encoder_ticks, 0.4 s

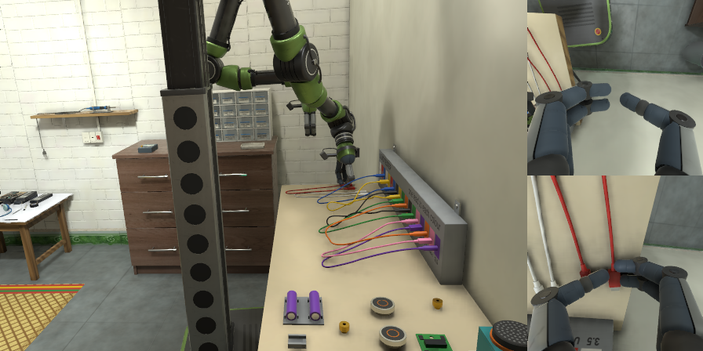R joints -53 23 39 -25 -94 -35, 366 84 798, 0 -1 -100, -7 100 -1, 9, tips 0 -16 127, 12 7 129, -12 12 129. L joints -8 -31 122 -39 -88 -92, 278 263 947, 2 -2 -100, 18 98 -1, 11, tips 0 15 129, 12 -13 130, -12 -14 130. Torso joints 801. Base. Camera 52 -1228 1225, 3 96 -27, 100 -4 -5
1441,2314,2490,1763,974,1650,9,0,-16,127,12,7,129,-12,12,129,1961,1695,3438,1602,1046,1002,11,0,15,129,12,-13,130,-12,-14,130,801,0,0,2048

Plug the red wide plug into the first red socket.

1442,2291,2544,1761,945,1635,0,0,-12,126,12,4,128,-12,9,128,1960,1694,3438,1602,1045,1002,11,0,15,129,12,-14,130,-12,-14,130,801,0,0,2048
